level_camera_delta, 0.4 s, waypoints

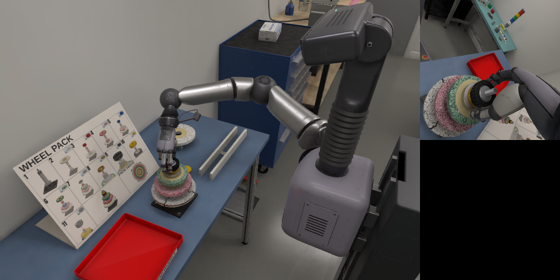R -126 632 747, 0 100 1, -17 1 -99, 59, tips 13 4 105, 21 76 105, 6 76 106, -9 36 49. Base. Camera 806, 0 59 81, 100 0 0

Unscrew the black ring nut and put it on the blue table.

R501500498499609501499t499499500i500499500m500499500r500498506 B500500500
